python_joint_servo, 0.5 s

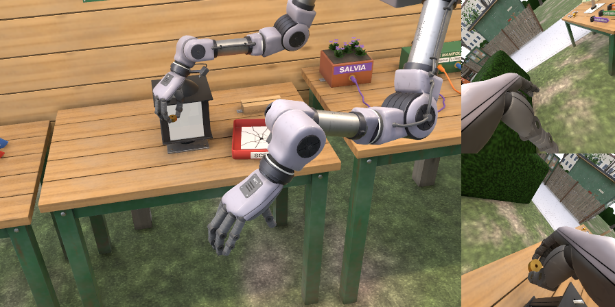R joints 13 8 82 22 -61 -24, 550 -290 206, 0 0 -100, 94 34 0, 20, tips 15 26 124, 22 62 125, 5 61 125, -12 43 56, -28 40 51. L joints 23 23 87 24 -73 -1, 592 425 346, 0 0 -100, -100 0 0, 96, tips 15 12 123, 26 -105 124, 5 -106 125, -16 -106 122, -40 -102 103. Torso joints 683. Base. Camera 846 1102 1026, -27 -78 -57, -93 36 -4
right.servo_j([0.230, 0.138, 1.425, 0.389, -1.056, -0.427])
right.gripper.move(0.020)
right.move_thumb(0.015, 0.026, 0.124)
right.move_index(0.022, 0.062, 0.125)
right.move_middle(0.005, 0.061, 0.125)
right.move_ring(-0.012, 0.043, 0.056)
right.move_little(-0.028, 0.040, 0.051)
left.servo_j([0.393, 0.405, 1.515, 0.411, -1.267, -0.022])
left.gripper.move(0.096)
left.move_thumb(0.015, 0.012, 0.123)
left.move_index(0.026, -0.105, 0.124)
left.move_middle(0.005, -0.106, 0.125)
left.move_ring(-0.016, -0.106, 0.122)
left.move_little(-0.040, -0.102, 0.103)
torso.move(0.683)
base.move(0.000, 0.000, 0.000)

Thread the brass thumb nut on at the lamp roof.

right.servo_j([0.427, 0.399, 1.249, 0.887, -1.310, -0.957])
right.gripper.move(0.005)
right.move_thumb(0.016, 0.043, 0.120)
right.move_index(0.021, 0.053, 0.122)
right.move_middle(0.005, 0.054, 0.122)
right.move_ring(-0.012, 0.042, 0.056)
right.move_little(-0.027, 0.040, 0.051)
left.servo_j([0.393, 0.406, 1.516, 0.411, -1.267, -0.023])
